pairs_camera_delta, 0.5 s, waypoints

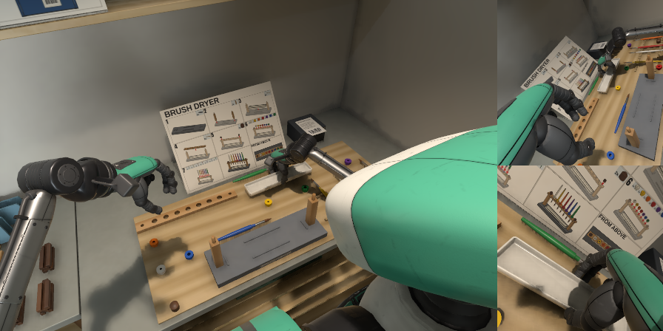R 106 36 1034, 4 74 67, -44 -59 68, 44, tips 15 17 124, 24 76 125, 7 76 125, -10 40 61, -21 40 55. L -173 66 592, 25 66 71, -30 75 -58, 34, tips 15 -22 124, 23 -72 125, 6 -71 125, -10 -40 66, -21 -39 60. Base. Camera 763, -5 -75 -66

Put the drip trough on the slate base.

R: position x=-46 y=+38 z=-86 grip=-15 thumb thumb_x=+2 thumb_y=+26 thumb_z=-6 index index_x=-1 index_y=-13 index_z=-3 middle middle_x=+0 middle_y=-13 middle_z=-4 ring ring_x=+0 ring_y=+1 ring_z=-4 little little_x=+0 little_y=+1 little_z=-2 | L: position x=+0 y=+0 z=-1 grip=+1 thumb thumb_x=+0 thumb_y=+1 thumb_z=+0 ring ring_x=+0 ring_y=-1 ring_z=-1 little little_x=+0 little_y=+0 little_z=+0 | base forward=+0 left=+0 turn_left=+0.0
